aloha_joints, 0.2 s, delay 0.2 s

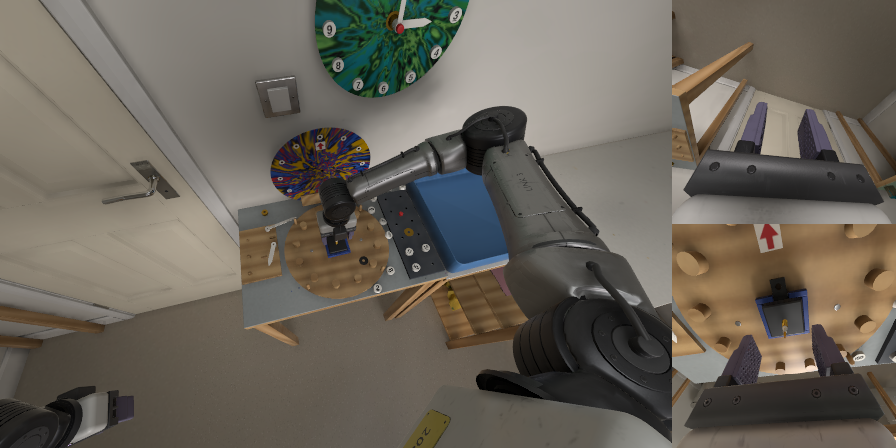R joints 80 55 -107 113 74 -70 91, 447 -273 74, 1 0 -100, -49 -87 0, 64. L joints 91 61 -113 116 80 -70 37, 440 311 122, 0 0 -100, 34 94 0, 40. Torso joints 468. Base. Head -43 59. Camera 209 -46 693, 37 -35 -86, -69 -73 0
[1.586, 1.067, -1.965, 2.026, 1.403, -1.222, 0.638, 0.43, 1.400, 0.959, -1.863, 1.965, 1.295, -1.214, 1.587, 0.68, 0.468, 0.000, 0.000, 0.000, -0.758, 1.038]

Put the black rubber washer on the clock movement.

[1.586, 1.068, -1.965, 2.027, 1.403, -1.222, 0.638, 0.43, 1.401, 1.039, -1.895, 2.087, 1.242, -1.209, 1.341, 0.42, 0.468, 0.000, 0.000, 0.000, -0.759, 1.037]
